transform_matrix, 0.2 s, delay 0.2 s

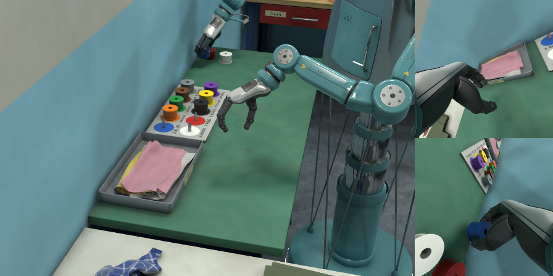R 346 -617 65, 25 -32 -91, 78 63 0, 42, tips 16 17 124, 21 74 125, 4 74 125. L 554 108 147, 13 0 -99, -99 5 -13, 50, tips 15 -15 124, 21 -79 125, 4 -79 125. Base. Camera 1188 1389 917, -34 -80 -49, -92 38 2
right matrix: -0.576 0.777 0.255 0.346 0.709 0.630 -0.318 -0.617 -0.407 -0.002 -0.913 0.065; gripper: 0.042; thumb: 0.016 0.017 0.124; index: 0.021 0.074 0.125; middle: 0.004 0.074 0.125
left matrix: -0.051 -0.990 0.134 0.554 -0.999 0.051 -0.001 0.108 -0.006 -0.134 -0.991 0.147; gripper: 0.050; thumb: 0.015 -0.015 0.124; index: 0.021 -0.079 0.125; middle: 0.004 -0.079 0.125
base: 0.000 0.000 0.000

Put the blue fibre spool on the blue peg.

right matrix: -0.490 0.845 0.216 0.363 0.770 0.535 -0.347 -0.569 -0.408 -0.004 -0.913 0.081; gripper: 0.027; thumb: 0.016 0.028 0.123; index: 0.020 0.067 0.124; middle: 0.004 0.070 0.124
left matrix: -0.051 -0.990 0.134 0.555 -0.999 0.051 -0.001 0.109 -0.006 -0.134 -0.991 0.148; thumb: 0.015 -0.014 0.124
